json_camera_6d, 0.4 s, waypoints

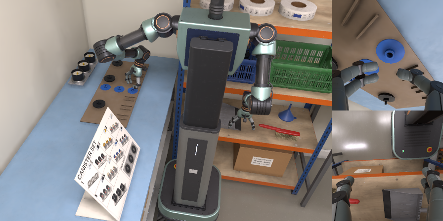R 471 100 1935, -4 75 66, -99 -14 10, 126, tips 0 -75 146, 12 74 147, -12 74 147. L -219 -157 1937, -35 77 53, 60 62 -51, 31, tips 0 25 129, 12 -24 130, -12 -23 131. Base. Camera 2070, 3 -75 -66
{"right": {"position": [0.471, 0.100, 1.935], "rotation": [-0.168, 0.650, -0.741, -0.985, -0.137, 0.103], "gripper": 0.126, "thumb": [0.000, -0.075, 0.146], "index": [0.012, 0.074, 0.147], "middle": [-0.012, 0.074, 0.147]}, "left": {"position": [-0.219, -0.157, 1.937], "rotation": [0.720, -0.144, 0.679, 0.602, 0.616, -0.508], "gripper": 0.031, "thumb": [0.000, 0.025, 0.129], "index": [0.012, -0.024, 0.130], "middle": [-0.012, -0.023, 0.131]}, "base": [0.000, 0.000, 0.000]}

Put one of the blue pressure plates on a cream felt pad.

{"right": {"position": [0.470, 0.100, 1.935], "rotation": [-0.168, 0.650, -0.741, -0.985, -0.137, 0.103], "gripper": 0.126, "thumb": [0.000, -0.075, 0.146], "index": [0.012, 0.074, 0.147], "middle": [-0.012, 0.074, 0.147]}, "left": {"position": [-0.220, -0.126, 1.964], "rotation": [0.720, -0.143, 0.679, 0.602, 0.615, -0.509], "gripper": 0.031, "thumb": [0.000, 0.025, 0.130], "index": [0.012, -0.024, 0.130], "middle": [-0.012, -0.023, 0.131]}, "base": [0.000, 0.000, 0.000]}
